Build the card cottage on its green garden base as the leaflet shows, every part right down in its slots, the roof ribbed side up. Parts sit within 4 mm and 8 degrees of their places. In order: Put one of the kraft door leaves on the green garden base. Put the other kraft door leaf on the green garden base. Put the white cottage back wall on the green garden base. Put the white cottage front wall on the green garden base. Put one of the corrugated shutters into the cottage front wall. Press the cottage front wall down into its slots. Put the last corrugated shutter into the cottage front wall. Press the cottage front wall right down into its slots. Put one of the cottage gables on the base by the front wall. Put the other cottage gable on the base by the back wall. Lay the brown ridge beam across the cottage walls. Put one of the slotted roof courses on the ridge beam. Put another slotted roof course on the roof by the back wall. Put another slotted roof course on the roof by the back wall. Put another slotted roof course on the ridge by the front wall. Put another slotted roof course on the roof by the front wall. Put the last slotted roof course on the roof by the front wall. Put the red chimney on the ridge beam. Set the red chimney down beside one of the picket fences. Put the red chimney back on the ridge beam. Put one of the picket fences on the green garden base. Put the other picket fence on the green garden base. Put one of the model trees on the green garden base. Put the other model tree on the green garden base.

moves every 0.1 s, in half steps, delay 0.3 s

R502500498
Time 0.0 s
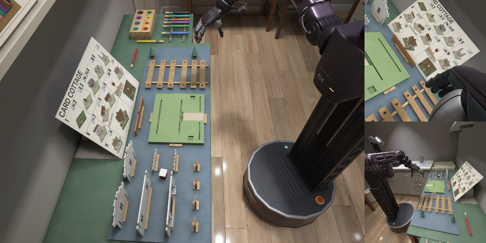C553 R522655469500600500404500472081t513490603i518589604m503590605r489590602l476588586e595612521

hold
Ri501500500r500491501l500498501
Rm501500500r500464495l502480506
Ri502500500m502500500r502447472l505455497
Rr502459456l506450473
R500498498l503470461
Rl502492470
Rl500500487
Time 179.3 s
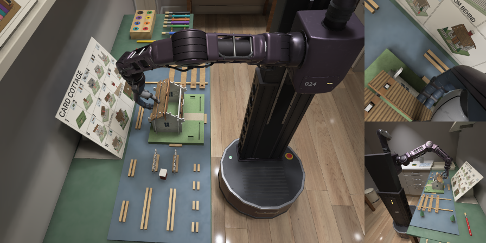C553 R467687413573568498432573507022t512522604i520555605m506556606r491536547l482535543e502607389

Rt500498500i500502500m500502500
Rt500496500i500504500m500504500
R502498500
Rt500499500i500503500m500503500r500499501l500500501
Rm500501500r501498503l501498502
Rt501501500r500499505l500499504
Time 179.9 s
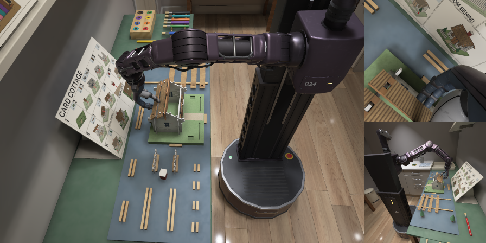C553 R466687413573568498432573507028t512518605i520559605m506559606r491536547l482535543e502607389

Rl500499503
R500494500r500500502
R492484501r500500502l500500501
R484470511500500502500l500500501
R478458528501500506500r500500502l501500501
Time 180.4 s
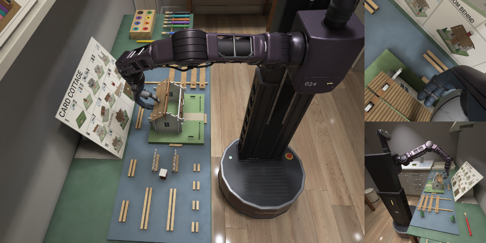C553 R466687413573568498432573507030t512518605i520561606m506561606r491534552l482533547e502607389

R487460555500500514500i500499500r500500502l501500501
R506476586502500522500l500500501
R524494607500500526500l500500501
R536508616501500528500l500500501e497478541
R538514615501498528500
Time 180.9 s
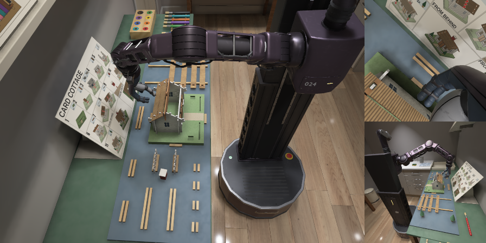C553 R462680418571571498429570507030t513518605i520560606m506561606r492534554l482533548e502605392

R540516615503498528500
R539518613503498528500
R539518613503500528500
R539524611503500530500
R538534607502498534500e488522583
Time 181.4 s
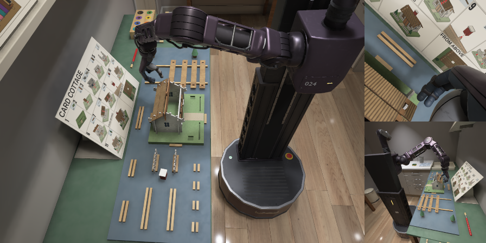C553 R468682446552585498415552506029t513518605i520560606m506561606r492534555l482533549e502598403

R533542586503498532500
R524540559504498526500
R513536530503500518500e475564506
R512538522501500518500e461610476
R512546524501500520500e462636482
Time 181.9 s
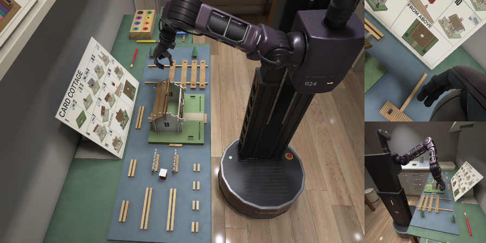C553 R476690472529596499404529506029t513518605i520560606m506561606r492534555l482533549e499601423

R512556524502498524500e476626500
R511560516500498524500e488608510
R510558510500500522500
R507546503501500516500
R504532499500500512500
